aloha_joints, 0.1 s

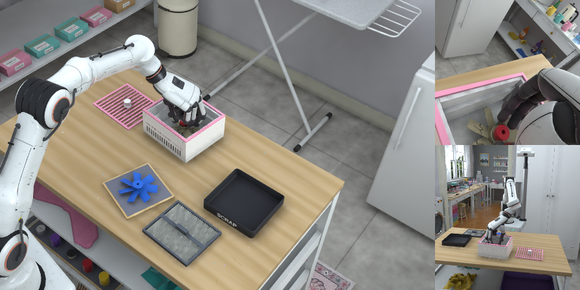R joints -21 37 75 -61 74 70, 759 140 71, 1 1 -100, 61 -79 0, 30, tips 21 41 177, 33 92 178, 9 92 178, -14 57 94, -30 56 84. Torso joints 450. Base. Camera -117 -863 1318, 50 49 -71, 73 -68 6
[-0.366, 0.637, 1.304, -1.057, 1.284, 1.226, 0.22, 0.021, 0.041, 0.177, 0.033, 0.092, 0.178, 0.009, 0.092, 0.178, -0.014, 0.057, 0.094, -0.030, 0.056, 0.084, 0.450, 0.000, 0.000, 0.000]

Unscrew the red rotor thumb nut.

[-0.389, 0.780, 1.073, -1.157, 1.633, 1.293, 0.22, 0.021, 0.041, 0.177, 0.033, 0.092, 0.179, 0.009, 0.092, 0.178, -0.014, 0.057, 0.093, -0.030, 0.056, 0.084, 0.450, 0.000, 0.000, 0.000]
